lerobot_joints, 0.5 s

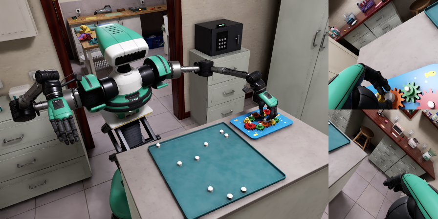R joints 105 100 -51 126 -84 95 -149, 359 -381 1148, 0 -1 -100, 100 -8 0, 96, tips 15 -12 123, 21 106 124, 4 106 125, -13 107 122, -28 104 102. L joints 74 73 -57 76 76 -60 8, 594 525 937, 1 0 -100, -99 -13 -1, 15, tips 15 -31 124, 25 -61 125, 7 -62 125, -10 -43 57, -22 -42 51. Torso joints 212. Base. Camera 1177 -467 1665, -72 45 -52, 57 82 -7
{"right_j1.pos": 104.7, "right_j2.pos": 100.2, "right_j3.pos": -50.8, "right_j4.pos": 125.9, "right_j5.pos": -83.7, "right_j6.pos": 95.0, "right_j7.pos": -148.7, "right_grip.pos": 100, "right_thumb_x.pos": 14.9, "right_thumb_y.pos": -12.0, "right_thumb_z.pos": 123.1, "right_index_x.pos": 21.1, "right_index_y.pos": 105.7, "right_index_z.pos": 124.2, "right_middle_x.pos": 3.9, "right_middle_y.pos": 106.3, "right_middle_z.pos": 125.3, "right_ring_x.pos": -12.5, "right_ring_y.pos": 106.7, "right_ring_z.pos": 121.6, "right_little_x.pos": -28.1, "right_little_y.pos": 104.4, "right_little_z.pos": 102.2, "left_j1.pos": 74.4, "left_j2.pos": 73.4, "left_j3.pos": -56.8, "left_j4.pos": 75.6, "left_j5.pos": 75.8, "left_j6.pos": -59.8, "left_j7.pos": 8.3, "left_grip.pos": 16, "left_thumb_x.pos": 14.9, "left_thumb_y.pos": -31.0, "left_thumb_z.pos": 124.1, "left_index_x.pos": 25.1, "left_index_y.pos": -60.7, "left_index_z.pos": 125.3, "left_middle_x.pos": 7.1, "left_middle_y.pos": -61.8, "left_middle_z.pos": 124.6, "left_ring_x.pos": -10.5, "left_ring_y.pos": -42.5, "left_ring_z.pos": 56.6, "left_little_x.pos": -21.8, "left_little_y.pos": -41.7, "left_little_z.pos": 51.4, "t1.pos": 211.6, "forward.pos": 0.0, "left.pos": 0.0, "turn_left.pos": 0.0}

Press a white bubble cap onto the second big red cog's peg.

{"right_j1.pos": 104.7, "right_j2.pos": 100.2, "right_j3.pos": -50.8, "right_j4.pos": 125.8, "right_j5.pos": -83.7, "right_j6.pos": 94.9, "right_j7.pos": -148.8, "right_grip.pos": 100, "right_thumb_x.pos": 14.9, "right_thumb_y.pos": -12.0, "right_thumb_z.pos": 123.1, "right_index_x.pos": 21.1, "right_index_y.pos": 105.6, "right_index_z.pos": 124.3, "right_middle_x.pos": 3.9, "right_middle_y.pos": 106.3, "right_middle_z.pos": 125.3, "right_ring_x.pos": -12.6, "right_ring_y.pos": 106.7, "right_ring_z.pos": 121.6, "right_little_x.pos": -28.1, "right_little_y.pos": 104.3, "right_little_z.pos": 102.2, "left_j1.pos": 78.3, "left_j2.pos": 67.5, "left_j3.pos": -55.7, "left_j4.pos": 82.3, "left_j5.pos": 69.0, "left_j6.pos": -67.7, "left_j7.pos": 17.6, "left_grip.pos": 38, "left_thumb_x.pos": 14.8, "left_thumb_y.pos": -21.4, "left_thumb_z.pos": 124.3, "left_index_x.pos": 24.2, "left_index_y.pos": -72.8, "left_index_z.pos": 125.4, "left_middle_x.pos": 6.1, "left_middle_y.pos": -71.9, "left_middle_z.pos": 125.7, "left_ring_x.pos": -10.5, "left_ring_y.pos": -40.4, "left_ring_z.pos": 63.0, "left_little_x.pos": -20.9, "left_little_y.pos": -39.4, "left_little_z.pos": 56.6, "t1.pos": 211.5, "forward.pos": 0.0, "left.pos": -0.1, "turn_left.pos": 0.0}
